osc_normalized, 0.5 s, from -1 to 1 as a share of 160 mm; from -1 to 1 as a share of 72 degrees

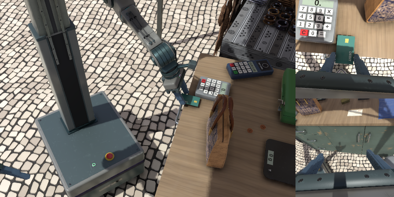R 558 -319 190, 35 65 -67, 81 -57 -13, 110. L 387 320 25, 33 30 -89, 65 -76 -1, 47. Camera 975 -196 928, -55 33 -77, 52 86 0

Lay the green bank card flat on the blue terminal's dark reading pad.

[0.000, 0.000, 0.000, 0.000, 0.000, 0.000, -1.00, 0.014, 0.553, 0.236, -0.005, 0.006, -0.196, 0.20]
